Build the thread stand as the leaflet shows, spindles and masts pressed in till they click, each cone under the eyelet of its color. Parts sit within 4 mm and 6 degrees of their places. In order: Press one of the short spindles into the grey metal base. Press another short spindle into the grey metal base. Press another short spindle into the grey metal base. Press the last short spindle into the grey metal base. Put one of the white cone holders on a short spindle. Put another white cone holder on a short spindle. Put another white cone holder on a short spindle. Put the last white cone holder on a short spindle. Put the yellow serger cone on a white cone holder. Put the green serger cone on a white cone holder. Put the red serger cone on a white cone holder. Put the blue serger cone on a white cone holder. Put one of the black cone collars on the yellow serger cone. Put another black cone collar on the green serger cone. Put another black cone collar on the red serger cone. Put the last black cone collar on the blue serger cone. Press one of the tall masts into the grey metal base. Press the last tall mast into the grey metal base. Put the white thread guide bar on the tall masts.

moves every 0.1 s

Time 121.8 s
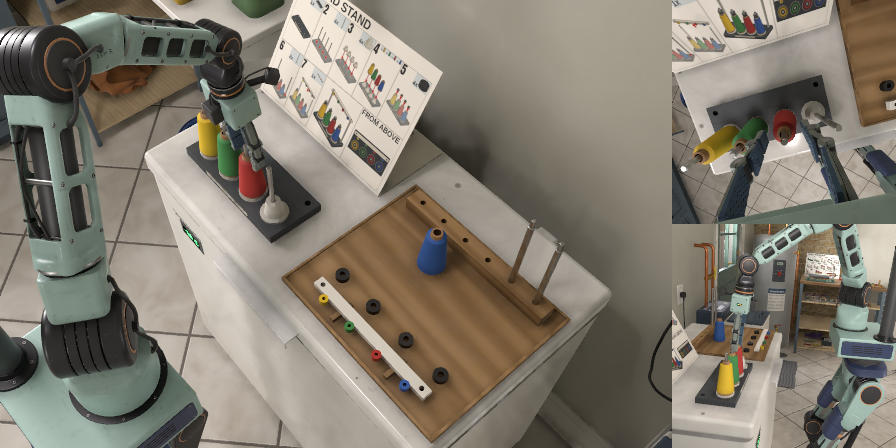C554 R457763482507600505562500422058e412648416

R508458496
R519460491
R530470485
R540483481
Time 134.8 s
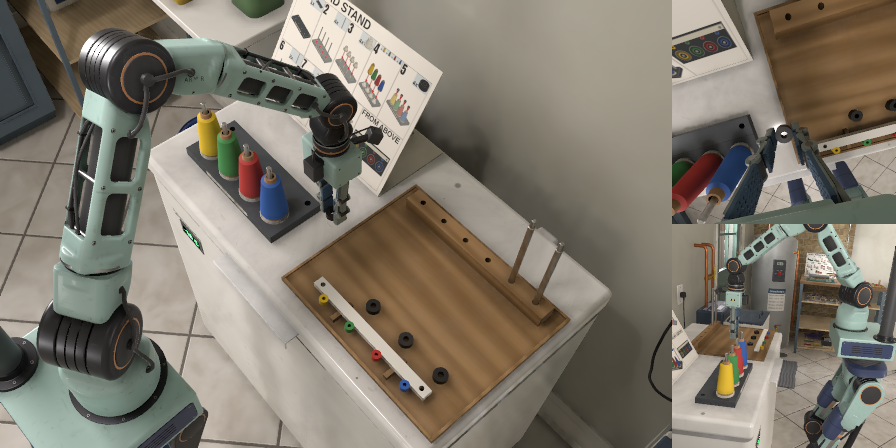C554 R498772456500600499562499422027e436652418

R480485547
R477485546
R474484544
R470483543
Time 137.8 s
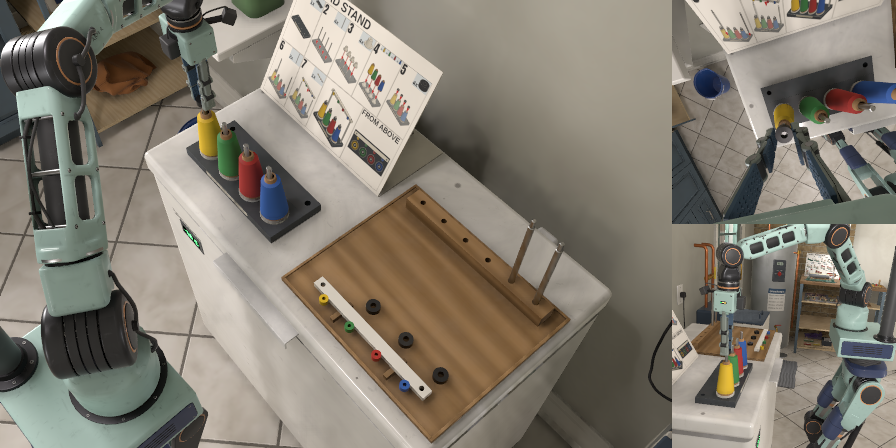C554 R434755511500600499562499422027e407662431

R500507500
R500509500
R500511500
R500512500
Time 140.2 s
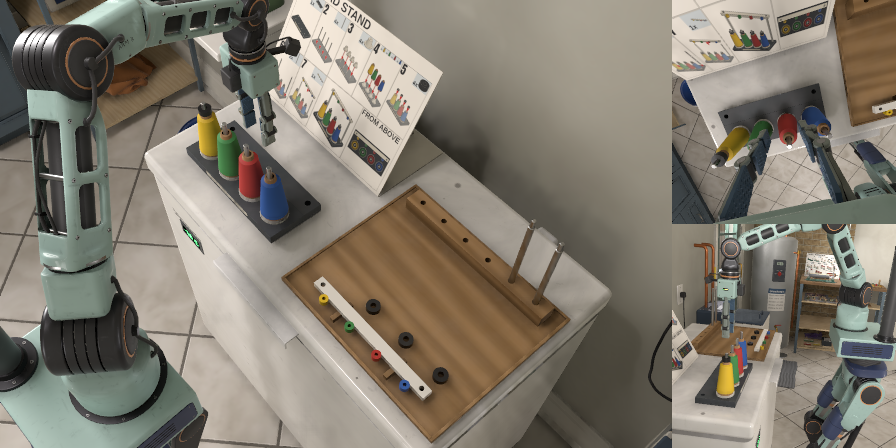C554 R465754486500600500562500422050e417651421

R537511465
R536511464
R536512463
R534511463
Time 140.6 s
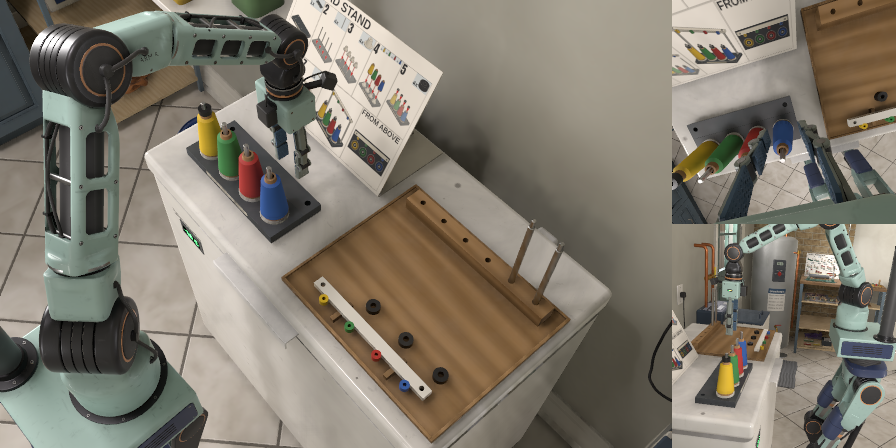C554 R481759470500600500562500422050e424648416

R533511461e514497494
R532511460e514498494
R531512459e516499493
R531511458e517499493
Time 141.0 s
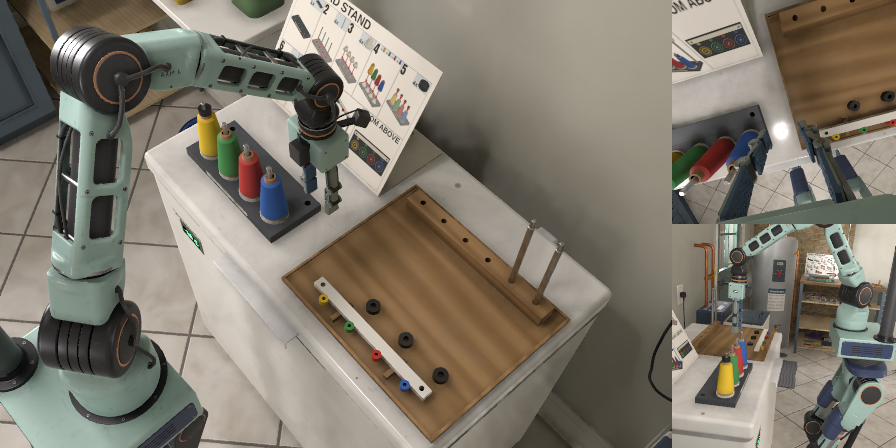C554 R494764452500600500562500422050e431647413

R530511457
R528511457
R527512457
R527513456
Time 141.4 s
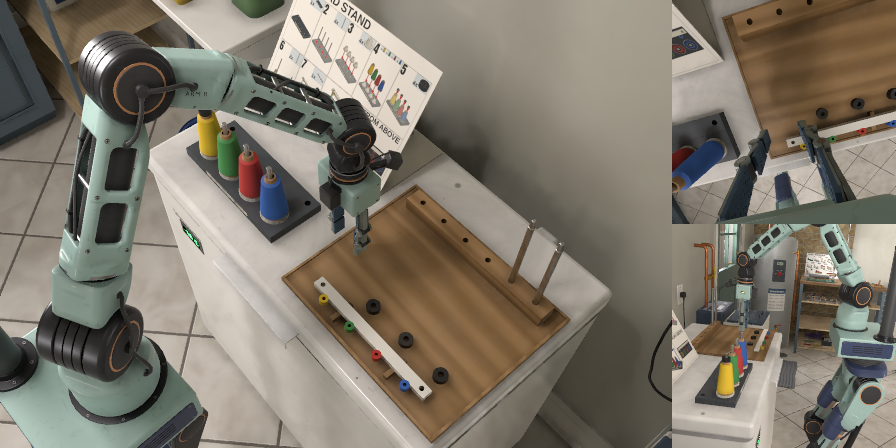C554 R507769433500600500562500422050e439646409

R525516457499500500500
R522521460
R518529466
R513534475e523515506
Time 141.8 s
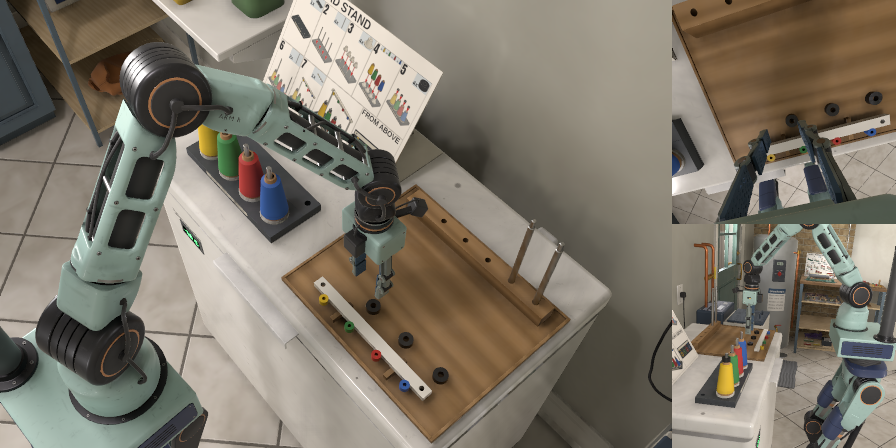C554 R515780417500600500562500422050e450649407

R507531486
R502524494
R500515498
R500507500
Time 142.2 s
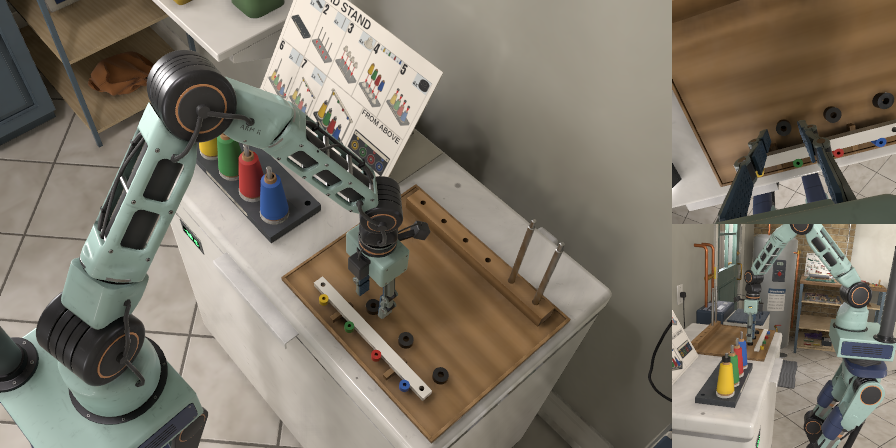C554 R516789415500600500562500422050e457655410

R500502500
R500501500
hold
hold
hold
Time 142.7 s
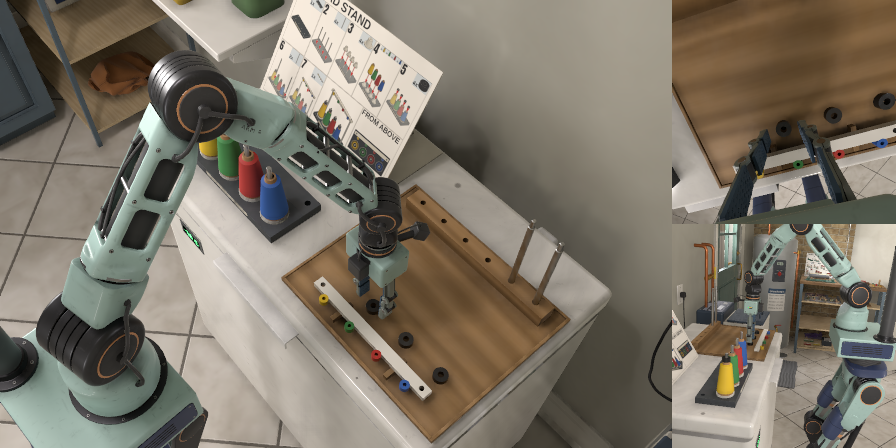C554 R517789415500600500562500422050e457655410

R500506500
R500512500
R500513501
R500510501500500500468
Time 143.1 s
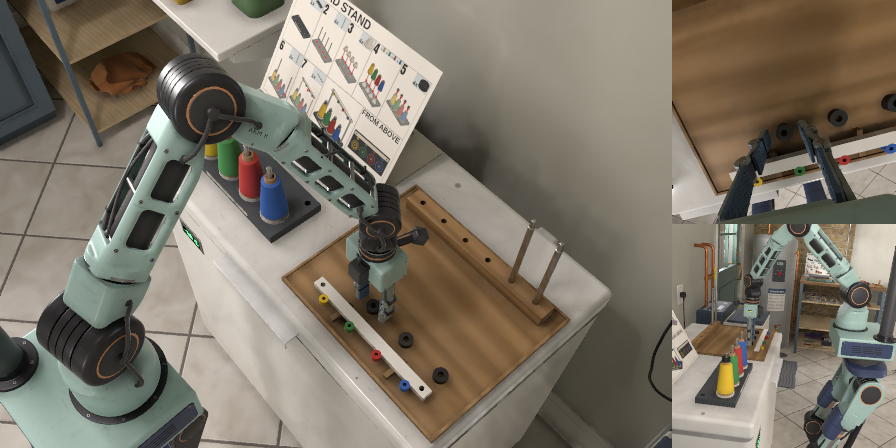C554 R517794415500600499562500422050e459657411

R500506500
hold
R501501499
hold
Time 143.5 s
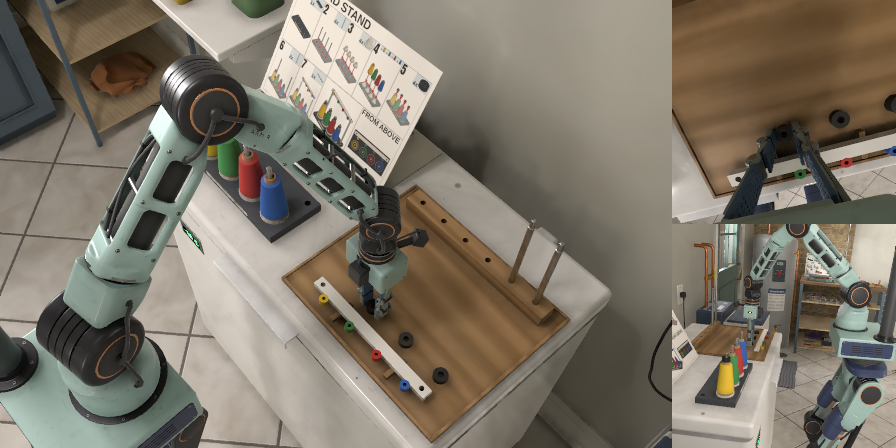C554 R517795415500600499562500422027e460658411

hold
R500490500500500500490
R499478500
R496463503
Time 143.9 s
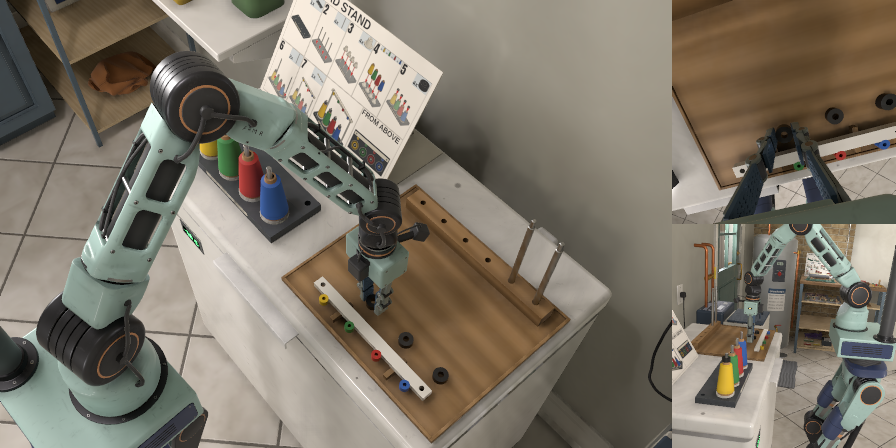C554 R516788415500600500562500422027e458655410

R493453508
R487451515
R481455522e466481492
R475462530e466485495
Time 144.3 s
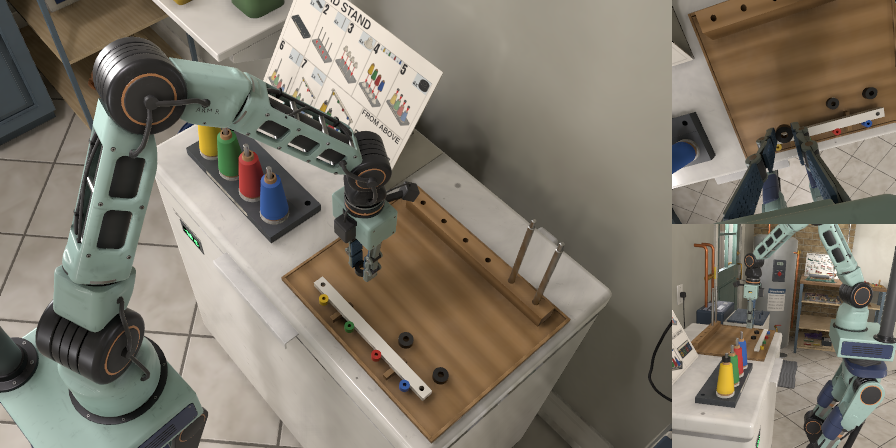C554 R510768422501600500562499422027e444646405

R470471535
R467478539
R464482541
R464485540
